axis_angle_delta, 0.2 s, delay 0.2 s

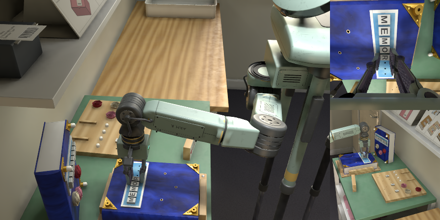R 635 358 96, 0 1 -100, 100 -3 0, 23. Base. Camera 473 1080 867, 8 -81 -58, -100 -10 -1

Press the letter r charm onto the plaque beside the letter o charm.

position: 0.0 -0.1 -0.4; rotation: -0.73 0.68 -0.09 0.7; gripper: 0.0
base: 0.0 0.0 0.0
